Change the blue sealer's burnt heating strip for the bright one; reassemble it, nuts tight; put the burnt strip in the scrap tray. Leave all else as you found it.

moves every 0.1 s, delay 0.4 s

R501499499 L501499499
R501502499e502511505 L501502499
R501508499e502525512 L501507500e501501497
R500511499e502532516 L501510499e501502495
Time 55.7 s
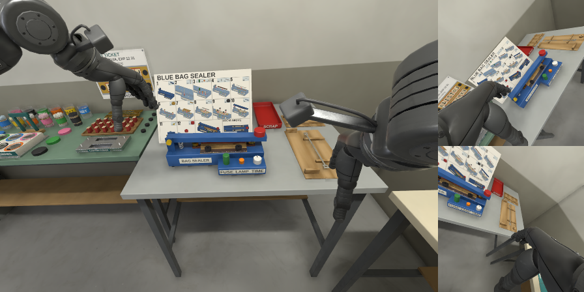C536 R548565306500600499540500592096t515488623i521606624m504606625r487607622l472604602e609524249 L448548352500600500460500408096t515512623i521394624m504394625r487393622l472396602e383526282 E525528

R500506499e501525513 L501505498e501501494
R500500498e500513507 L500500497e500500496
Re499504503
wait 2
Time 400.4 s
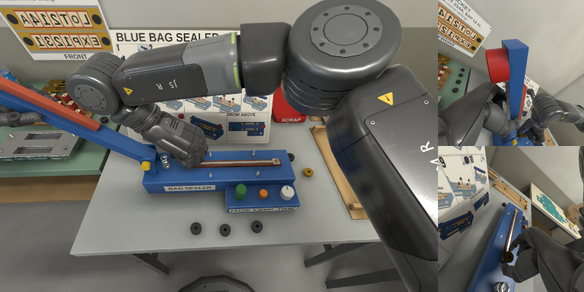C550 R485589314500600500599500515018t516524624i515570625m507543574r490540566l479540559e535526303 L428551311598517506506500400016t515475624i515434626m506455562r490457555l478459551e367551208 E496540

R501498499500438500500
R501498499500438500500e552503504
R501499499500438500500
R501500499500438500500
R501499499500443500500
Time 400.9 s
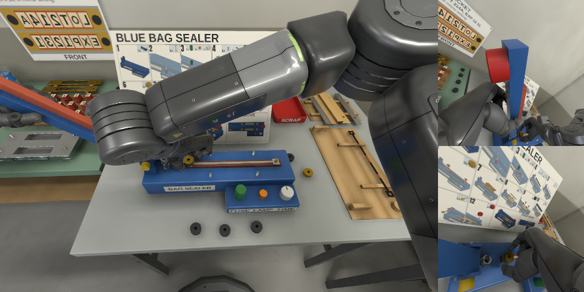C550 R484590314500600500540500592018t516524624i515570625m507543574r490540566l479539560e547521305 L428551311598517506506500400016t515475624i515434626m506455562r490457555l478459551e367551208 E496540

R502499499500448501500
R501498500500461501500
R501498500500481501500
R500499500500495501500
hold
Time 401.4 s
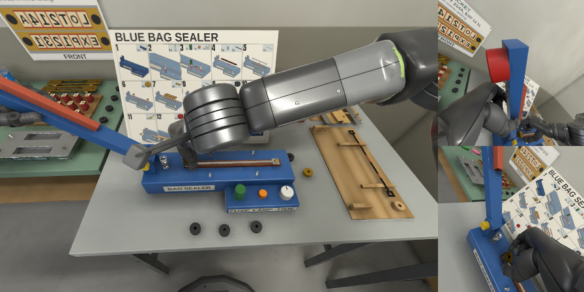C550 R484589314501600500438501579018t516524624i515570625m507543574r490540566l479539560e575526305 L428551311598517506506500400016t515475624i515434626m506455562r490457555l478459551e366551208 E496540

hold
R502500499t500505500i500496500
hold
R501500499t499505500
R501500499499503500500t500504500i500496500
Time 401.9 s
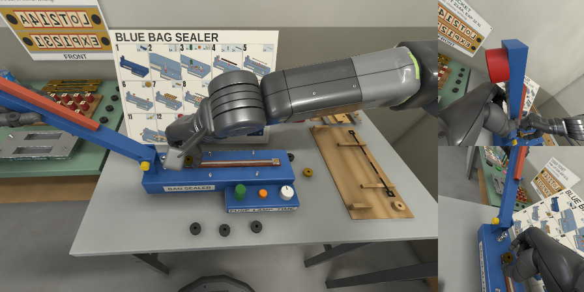C550 R484589314500600501420500560018t516524624i515570625m507543574r490540566l479539560e583530304 L428551311598517506506500400016t515475624i515434626m506455562r490457555l478459551e367551208 E496540

R501500499499520500500t500499500
R501499499500539500500t500501500i499500500
R500499499500552500500t500505499i500496499m500500499l500501499
R500499500500559500500t500510498i501492498m500500497r500500497l501500498
R501499500500562499500t501513497i502489497l501500497
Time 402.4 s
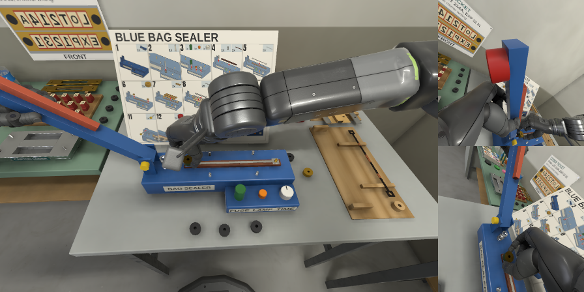C550 R484589314500600499427500569011t515529625i515566626m507543574r490540566l479539560e581529305 L428551311598517506506500400016t515475624i515434626m506455562r490457555l478459551e366551208 E496540

R501498500501563499500m500500497r500500497l501500497
R501498499500562499500m500500497r500500497e442491494
R501499500500563500500t503513496m500500497r500500497l501500497
R501498500500564499500m500500497r500500497
R502499499500563499500m500500497r500500497l500500498 Lt504485497
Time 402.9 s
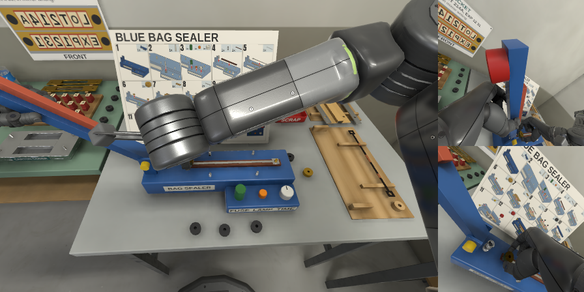C550 R484590314500600499510501599009t514530625i516564625m507543572r490540563l479539557e561524307 L428551311598517506506500400016t515475624i515434626m506455562r490457555l478459551e367551208 E496540

R502499499500563500500e471510496
R502499500500562500500t503512497i501490497m500500497r500501498l500501498e478504495
R502498500500562500500e487504497
R502498499500563501500
R501499499500563501500m500501498r499501499l500501499
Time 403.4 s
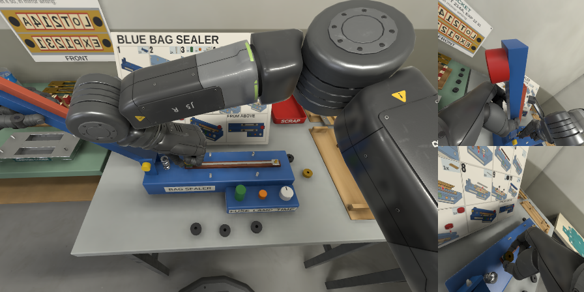C550 R485590314500600500597500523008t515531624i516564625m507544567r491540559l479539554e536527304 L428552312598517506506500400016t515475624i515434626m506455562r490457555l478459551e367551209 E496540

R501498500500563501500
R502499499500563501500
R502498499500564501500t502511497r500501499l500501499
R501498499499563501500e545495506
R501498499500562501500
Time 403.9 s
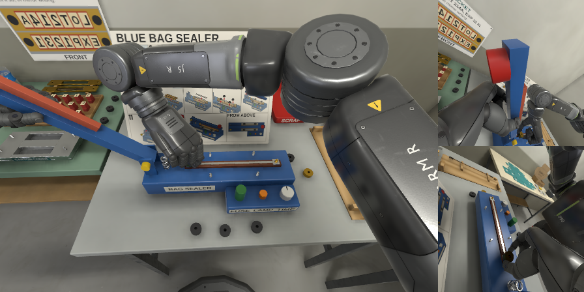C550 R485590314500600500572500431008t516531624i515564625m507544564r490541557l479541552e534530304 L428551311598517506506500400016t516475624i515434626m506455562r490457555l478459551e367551208 E496540

R501498499500563501500r500502499
R501498499500563502500
R501498499500564502500
R501498499501562501500e535458477
R500498498501563501500
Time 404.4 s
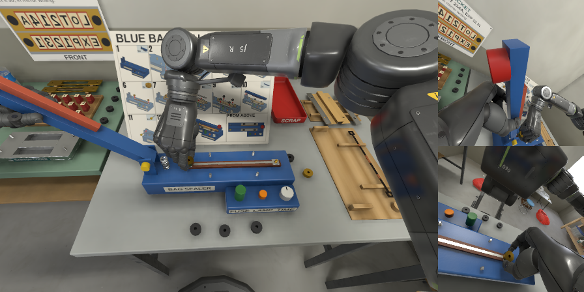C550 R484590314502600500458501409009t516531624i515564625m507545563r490542556l478542551e560528308 L428551311598517506506500400016t516475624i515434626m506455562r490457555l478459551e367551208 E496540

R499498497501563501500
R500497498500547502500
R501497499500523502500
Lt502485496
hold
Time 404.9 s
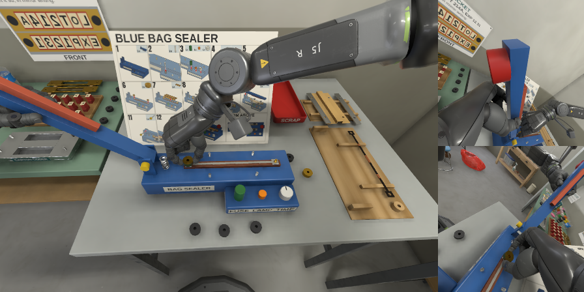C550 R484590314501600500401501488009t516530624i515564625m507545563r490543555l478542551e574512299 L428551311598517506506500400016t516475624i515434626m506455562r490457555l478459551e366551208 E496540

hold
R500498499
hold
R500497499
hold
